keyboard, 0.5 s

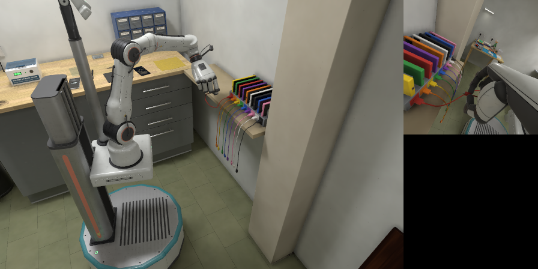R 52 730 1296, 20 98 -2, 38 -9 -92, 0, tips 26 54 154, 29 77 156, 9 64 89, -15 61 79, -31 60 72. Base. Camera 1728, -1 61 79, 100 1 0

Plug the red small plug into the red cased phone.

> d94 f6 w16 i4 q2 l1
